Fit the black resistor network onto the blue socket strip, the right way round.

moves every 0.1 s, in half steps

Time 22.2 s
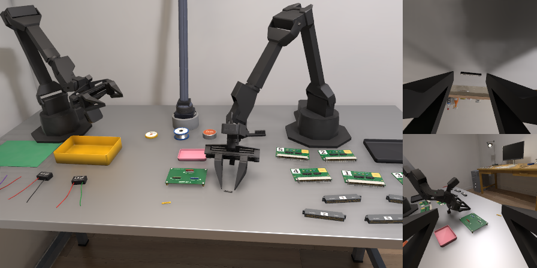C527 R435579476584509447447507416066 L512624422483559421598506483034

hold
hold
L501470496498494512516
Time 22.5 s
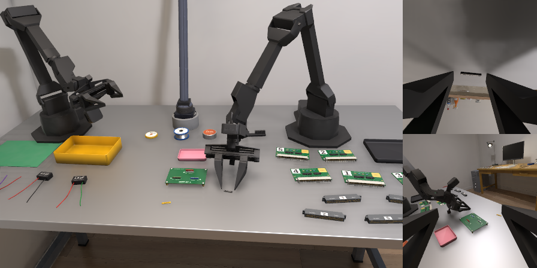C527 R435579476584509447447507416066 L512624422483559421598506483034

L503448496499488526500
L504436499505468556500
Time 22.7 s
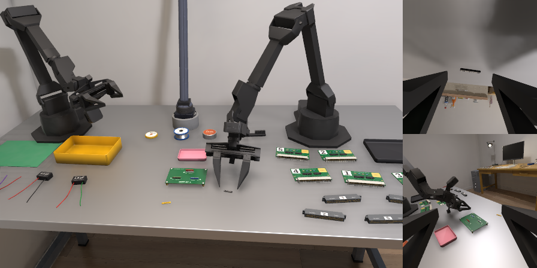C527 R435579476584509447447507416066 L512622422482559421598513487050

L502436500515448583500
L503452504523434600500
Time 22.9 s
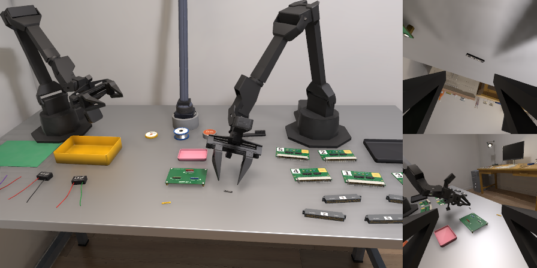C527 R435579476584509447447507416066 L512619422480558421593536504050

L505466505528428605500
L504474503530424605500
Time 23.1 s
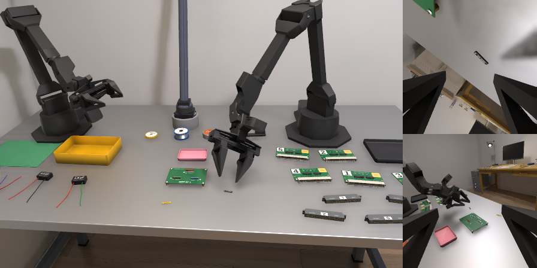C527 R435579476584509447447507416066 L513618423480560422576560526050

L504478503530424603500
L503478504532422603500
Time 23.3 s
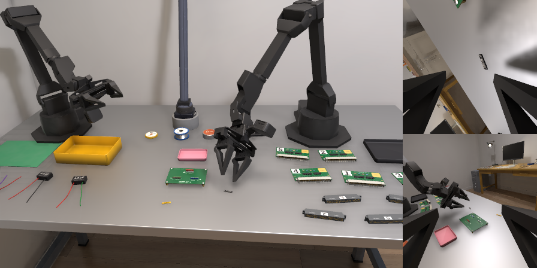C527 R435579476584509447447507416066 L513618424479561424548574547050

L503478504531422601500
L503478504531420601500
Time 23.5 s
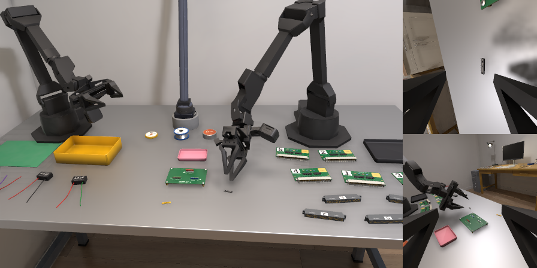C527 R435579476584509447447507416066 L513617425479563425514577562050

L505478505531418601500
L505480505531418601500
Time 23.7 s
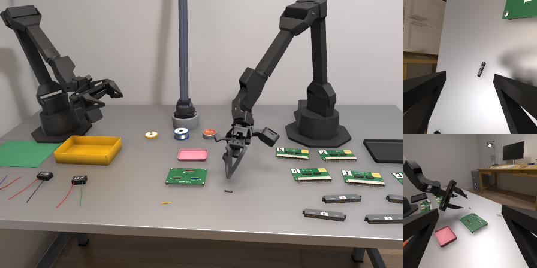C527 R435579476584509447447507416066 L514617425479565427478570568050

L503480506531418599500
L503482504533418597500
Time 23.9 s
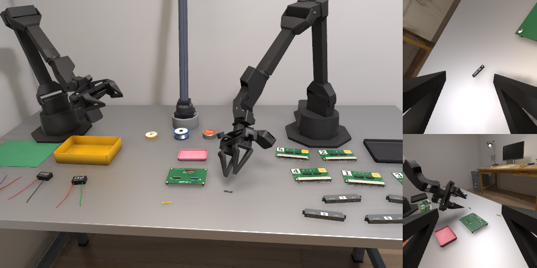C527 R435579476584509447447507416066 L514617426478566428445552565050

L502482502533418595500
L502484498529426585500
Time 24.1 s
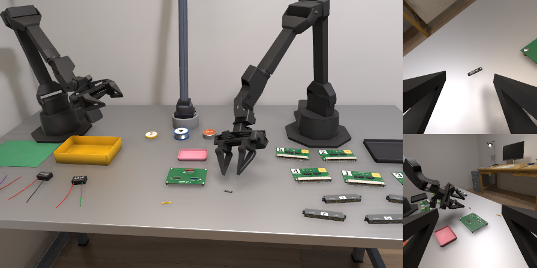C527 R435579476584509447447507416066 L514617427478568430420528553050

L499484496524436574500
L499486492517450556500
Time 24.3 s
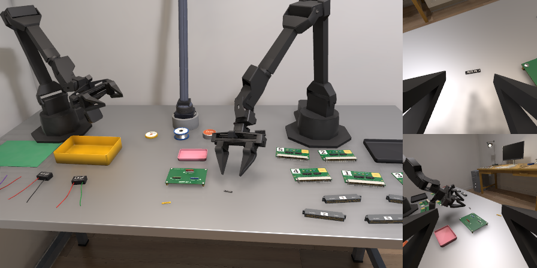C527 R435579476584509447447507416066 L514618427477569431408508539050

L497488490512464543500
L494492487508478527500
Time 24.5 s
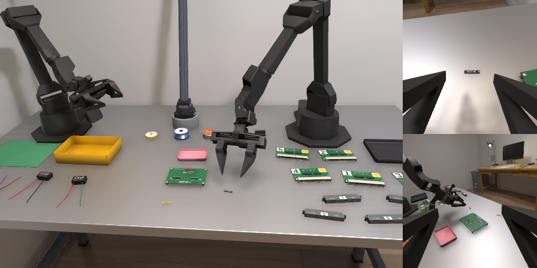C527 R435579476584509447447507416066 L514618426477569432405497530050

L493496481
L491500481
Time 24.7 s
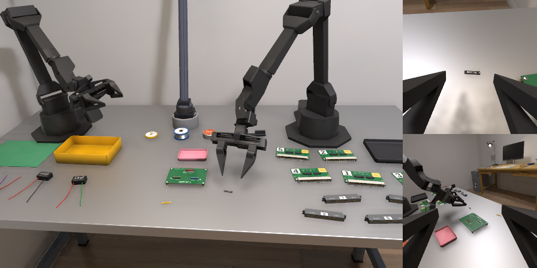C527 R435579476584509447447507416066 L515619426476570432404494527050

L489498481
hold
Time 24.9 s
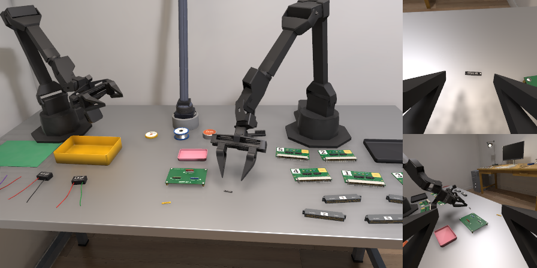C527 R435579476584509447447507416066 L514620425477570432404494527050

hold
hold
hold
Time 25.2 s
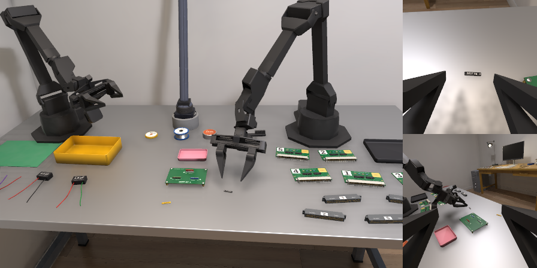C527 R435579476584509447446507416066 L514620425476570432404494527050

L488498483497498504481
L483508478
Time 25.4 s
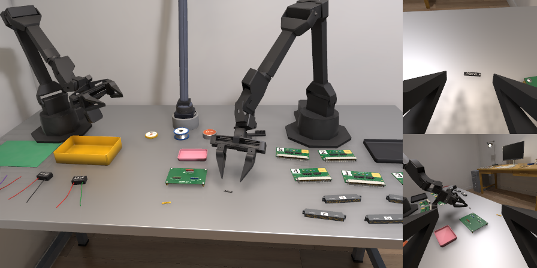C527 R435579476584509447446507416066 L514621425476570432404494527044

L482514474
L483510476
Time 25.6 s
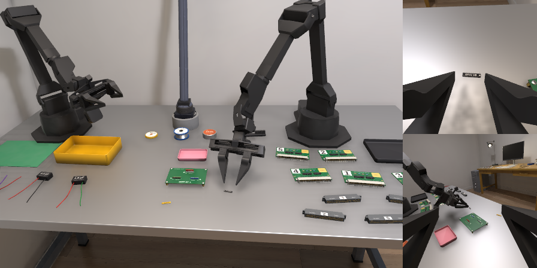C527 R435579476584509447447507416066 L513623423477570432404494527031

L485504480
L486498484
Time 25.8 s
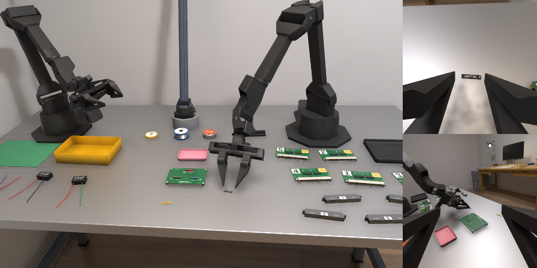C527 R435579476584509447447507416066 L513624422477570432404494527031

hold
hold
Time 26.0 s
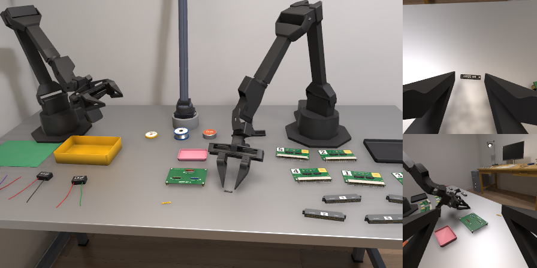C527 R435579476584509447446507416066 L512625422477570432404494527031

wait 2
L490490485499500504500
L488492483
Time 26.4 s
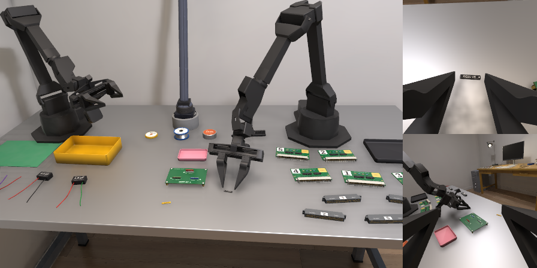C527 R435579476584509447446507416066 L512625422477570432404494527031

L487494481
hold
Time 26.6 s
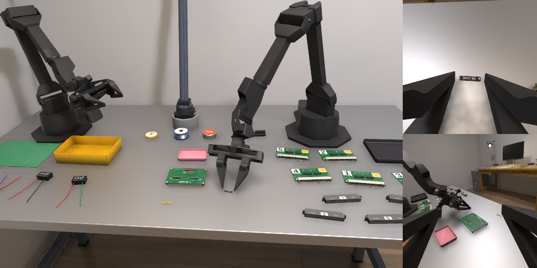C527 R435579476584509447446507416066 L512626421477570432404494527031

hold
hold
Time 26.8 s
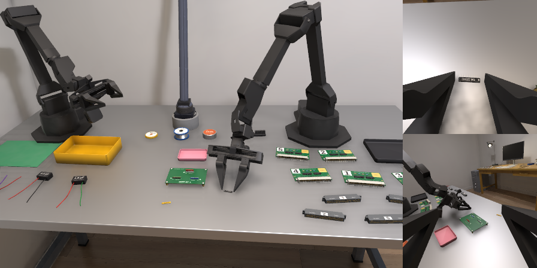C527 R435579476584509447446507416066 L512626421476570432404494527031

hold
L491488489497500504489
hold
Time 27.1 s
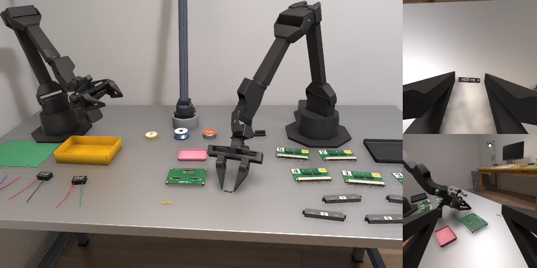C527 R435579476584509447446507416066 L512626421476570432404494528030

L492488489
hold
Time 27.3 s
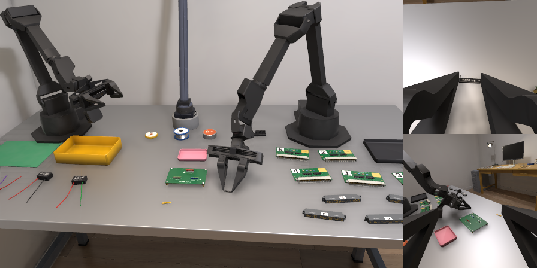C527 R435579476584509447446507416066 L512626421476570432404494528023

L493488491499498504495
hold
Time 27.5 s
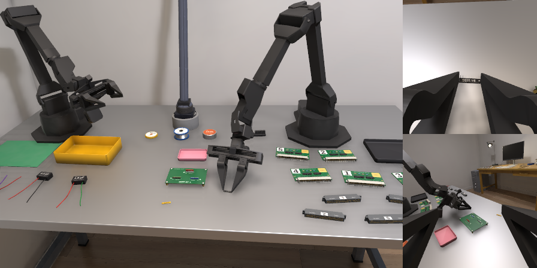C527 R435579476584509447446507416066 L511626421476570432404494528022

hold
hold
L493458491493500509500
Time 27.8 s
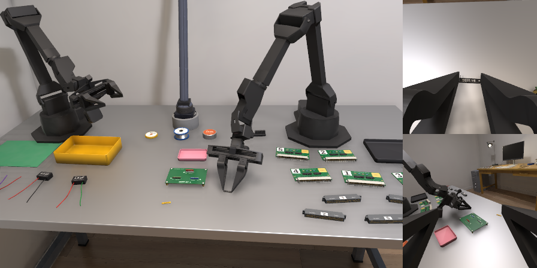C527 R435579476584509447446507416066 L511626421476570432404493527022

L493430493489504509500
L488412500479522491500
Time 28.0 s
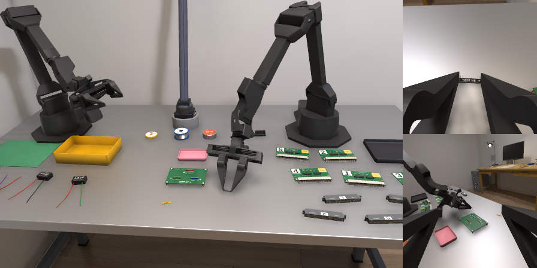C527 R435579476584509447446507416066 L511624421475569432404492528022

L483416510469542464500
L479434521466558440500
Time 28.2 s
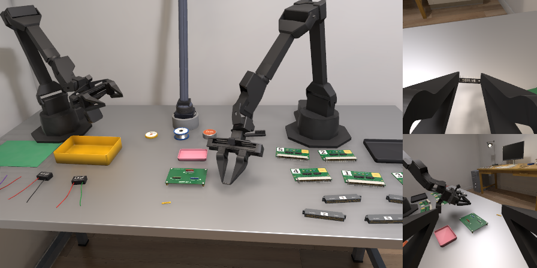C527 R435579476584509447446507416066 L511618421474566429407503537022

L473450528467564430500
L471460526468564427500
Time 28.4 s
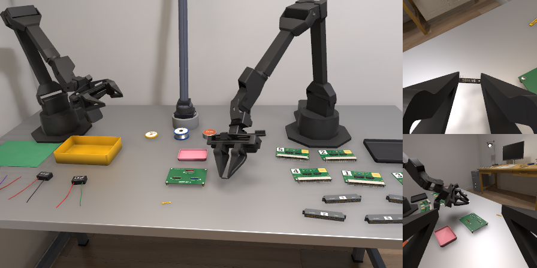C527 R435579476584509447446507416066 L510616423475565429419526553022

L469462522470562427500
L466464521472562427500
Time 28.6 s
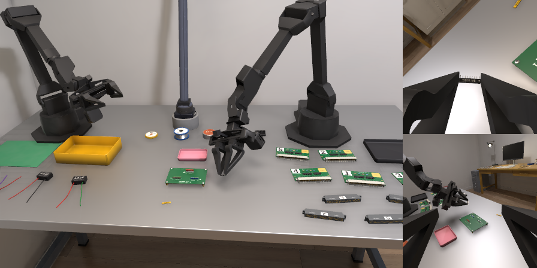C527 R435579476584509447446507416066 L508615425476565428439548563022

L465466523474562427500
L465470523476562426500
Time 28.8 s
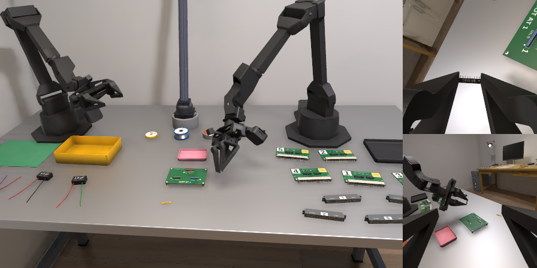C527 R435579476584509447446507416066 L507614427478565428464564568022

L465474523476564424500
L467478523480564422500
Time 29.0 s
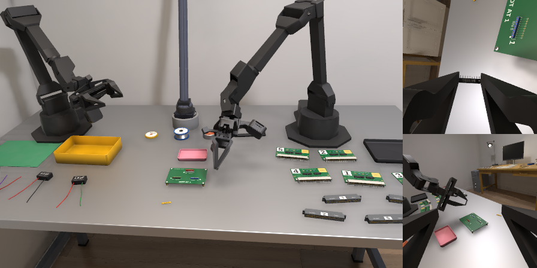C527 R435579476584509447446507416066 L505613429479565427493573568022

L467482523482564422500
L467482524484564421500
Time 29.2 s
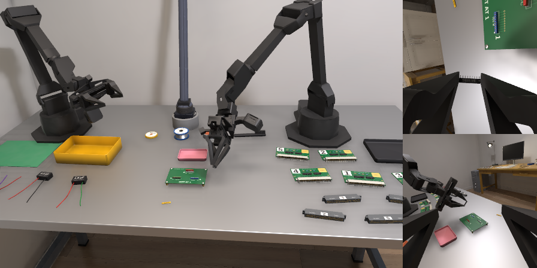C527 R435579476584509447446507416066 L503612431481566428524575562022

L467482524484564423500
L465482527486566423500
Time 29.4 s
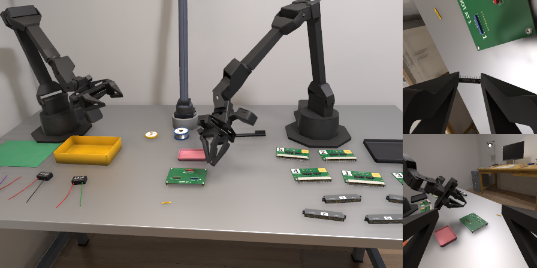C527 R435579476584509447446507416066 L501612433483567428552568552022

L465482527490566423500
L465484525492566422500
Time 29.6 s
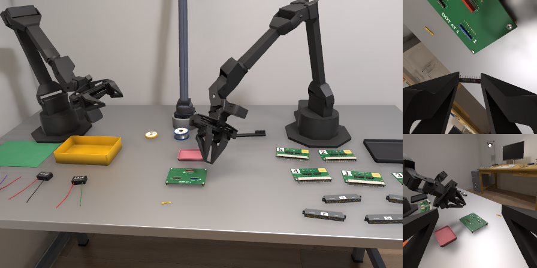C527 R435579476584509447446507416066 L500612435485568428570558541022

L464486521494566424500
L464488517495560434500
